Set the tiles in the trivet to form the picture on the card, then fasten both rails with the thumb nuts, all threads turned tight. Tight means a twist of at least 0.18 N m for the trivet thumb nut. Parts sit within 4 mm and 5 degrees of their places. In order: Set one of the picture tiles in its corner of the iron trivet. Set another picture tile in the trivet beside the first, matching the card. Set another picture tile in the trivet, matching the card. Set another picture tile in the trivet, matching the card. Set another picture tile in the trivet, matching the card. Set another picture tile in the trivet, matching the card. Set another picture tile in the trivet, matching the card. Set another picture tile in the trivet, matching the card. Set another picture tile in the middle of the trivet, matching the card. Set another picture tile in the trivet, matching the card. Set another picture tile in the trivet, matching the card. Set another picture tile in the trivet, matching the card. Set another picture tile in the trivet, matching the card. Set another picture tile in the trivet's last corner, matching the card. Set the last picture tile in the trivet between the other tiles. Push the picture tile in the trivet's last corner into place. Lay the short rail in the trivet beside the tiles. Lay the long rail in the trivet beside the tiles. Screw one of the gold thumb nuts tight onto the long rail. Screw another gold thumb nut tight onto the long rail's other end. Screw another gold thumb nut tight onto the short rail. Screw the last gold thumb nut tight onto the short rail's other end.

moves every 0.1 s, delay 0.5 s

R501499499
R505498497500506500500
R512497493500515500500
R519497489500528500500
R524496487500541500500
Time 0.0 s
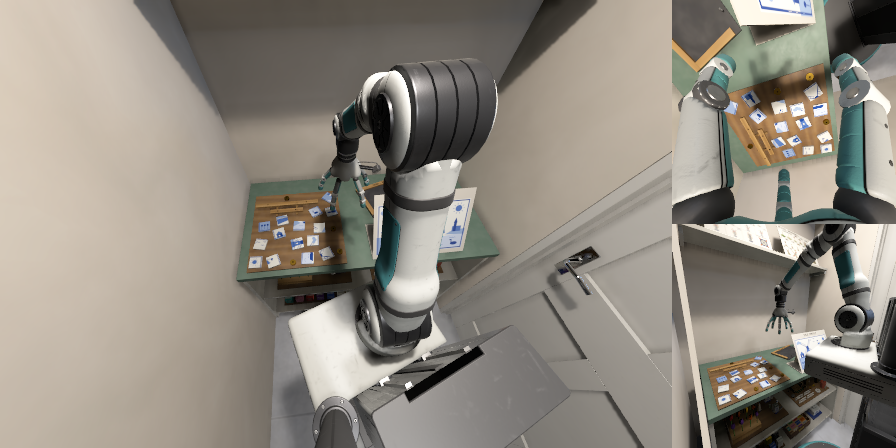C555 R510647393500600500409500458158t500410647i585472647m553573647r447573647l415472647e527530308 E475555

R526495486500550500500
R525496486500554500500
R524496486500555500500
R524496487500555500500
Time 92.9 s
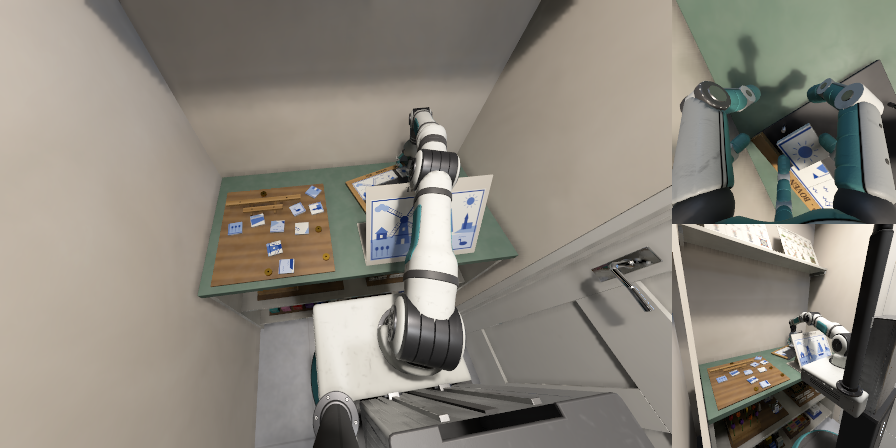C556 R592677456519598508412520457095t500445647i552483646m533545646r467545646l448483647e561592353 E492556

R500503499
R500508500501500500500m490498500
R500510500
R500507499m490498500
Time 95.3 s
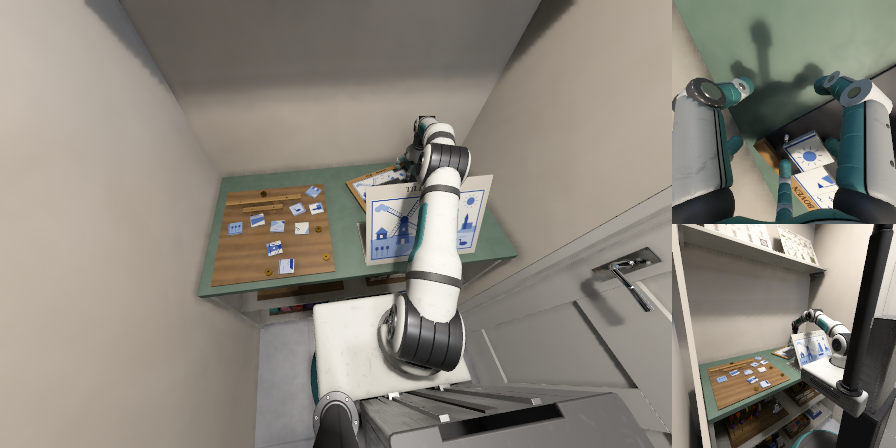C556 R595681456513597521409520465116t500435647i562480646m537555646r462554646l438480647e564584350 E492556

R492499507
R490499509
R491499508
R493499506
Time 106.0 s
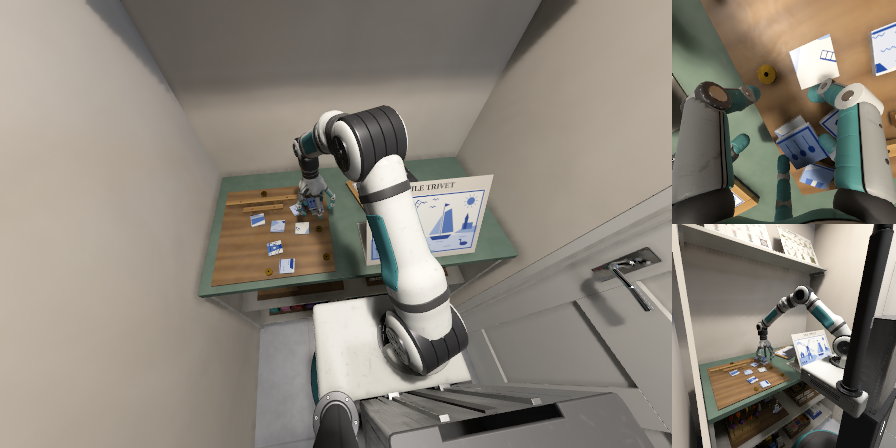C556 R489674392507598480467521592095t500445647i553483646m533545647r467545647l447483646e520553329 E492556

R562499502500497499500
R561500501500497499500m492498499
R552501500
R540503500501499499500
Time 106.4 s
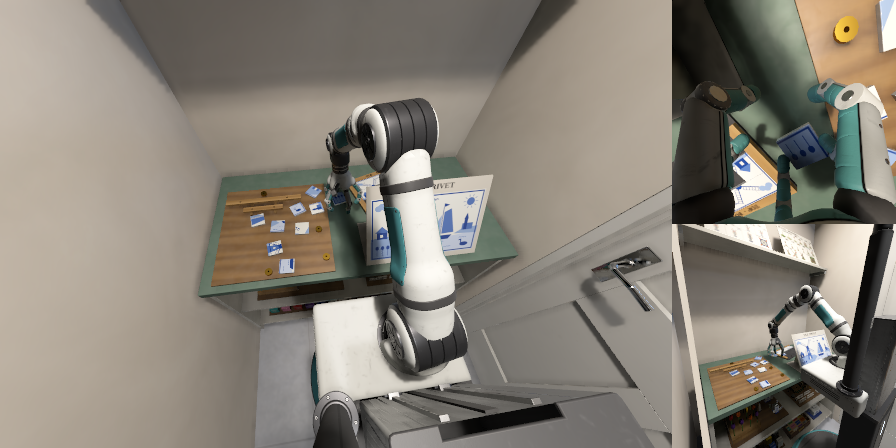C556 R515674398507598481462521590095t500445647i553483646m533545647r467545647l447483646e532551330 E492556

R526504500
R513505499r508499499
R505505499
hold
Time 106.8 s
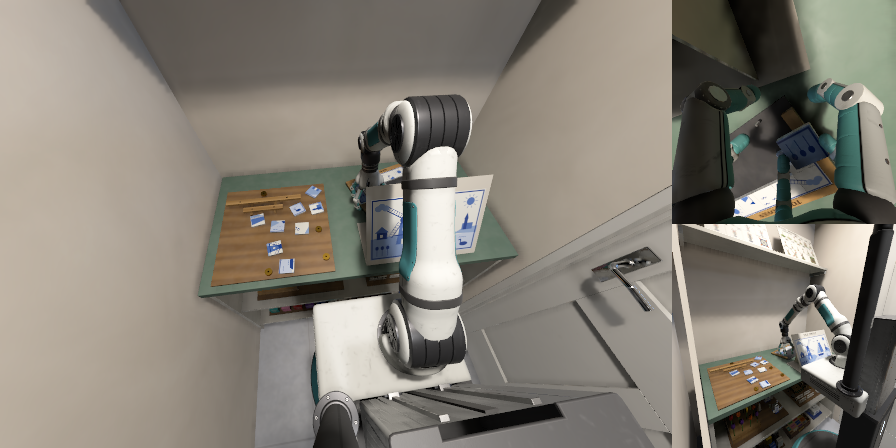C556 R542674399508598481459521589095t500445647i553483646m533545647r467544647l447483646e542550331 E492556

Rr509499499
Rm492499499
hold
hold
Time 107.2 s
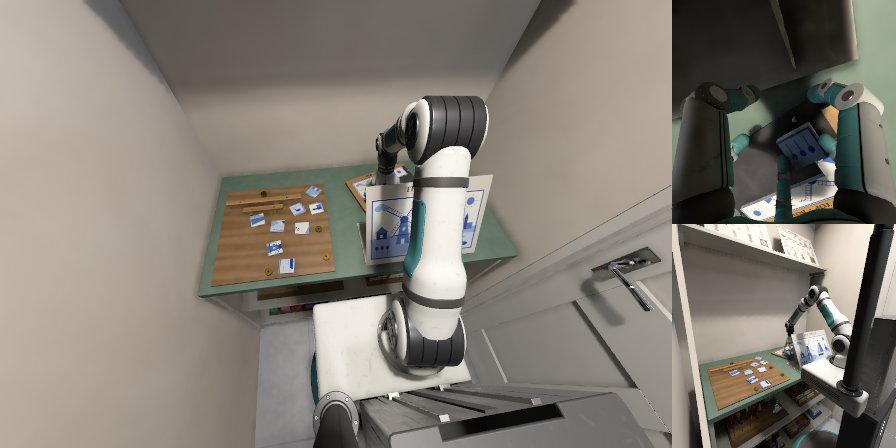C556 R551676399509598481458520588095t500445647i553483646m533545647r467545647l447483646e545551332 E492556

hold
R500499499
hold
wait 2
R500505499
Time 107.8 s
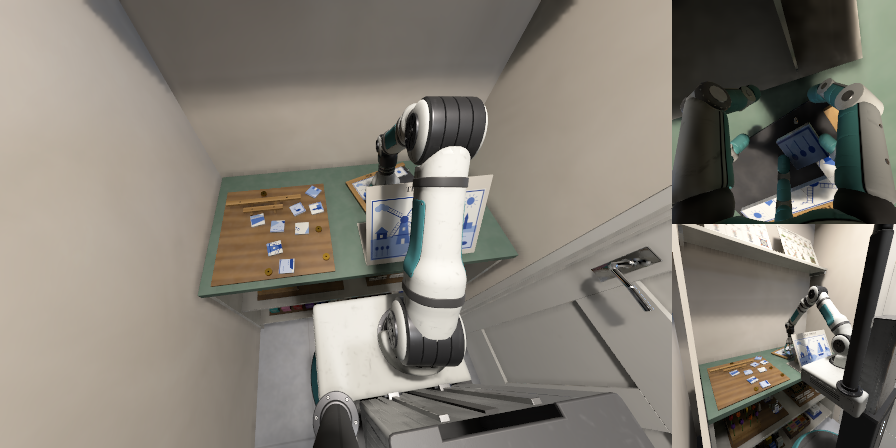C556 R551677399509598482458521589096t500445647i553483646m533545647r467545647l447483646e545551332 E492556

R501510499500499500500m491498499
R501511499
R501508500
R500506500r509498499
R500504499t500498500i502499500m492500499r508500499l498499500
Rt500495500i505498500m495503499r506503499l495498500
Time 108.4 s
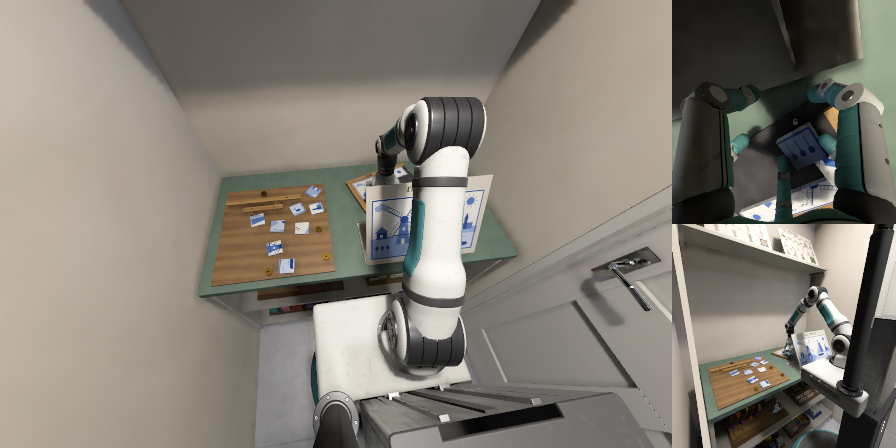C556 R551679399509598481458521588096t500445647i553483646m533545647r467545647l447483646e545552333 E492556

R501499499t500492500i508497500m497507500r503507500l492497500
Rt500492500i508497500m499509500r502509500l492497500
Rm499507500r501508500
R500499499i503499500m500505500r500507500l497499500
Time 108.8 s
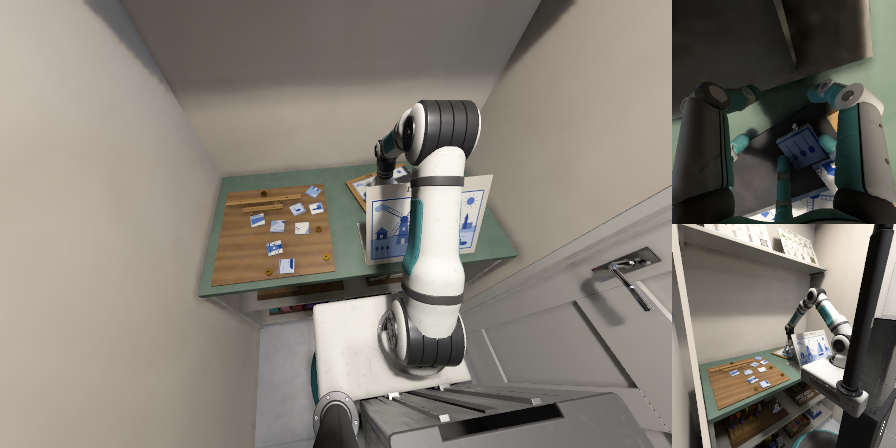C556 R551683399509598481458521588096t500444647i553483646m533545646r467545646l447483646e545554334 E492556

Rm501504500r499505500
Rr499504500
Rm501502500
Rm502502500r499502500
